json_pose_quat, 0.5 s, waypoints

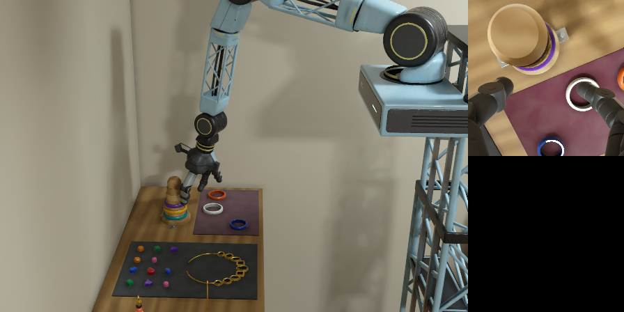R 668 -328 100, 23 -13 -96, -43 -90 1, 83, tips 0 -55 176, 30 122 159, 0 52 178, -30 124 157. Camera 472 1618 1059, 3 -92 -39, -100 -3 0
{"arm": {"position": [0.668, -0.328, 0.100], "rotation": [0.037, 0.966, -0.220, 0.130], "gripper": 0.083, "thumb": [0.000, -0.055, 0.176], "index": [0.030, 0.122, 0.159], "middle": [0.000, 0.052, 0.178], "ring": [-0.030, 0.124, 0.157]}}

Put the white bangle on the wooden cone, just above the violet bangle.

{"arm": {"position": [0.607, -0.379, 0.093], "rotation": [0.058, 0.946, -0.200, 0.248], "gripper": 0.084, "index": [0.030, 0.126, 0.156], "middle": [0.000, 0.053, 0.178], "ring": [-0.030, 0.124, 0.158]}}
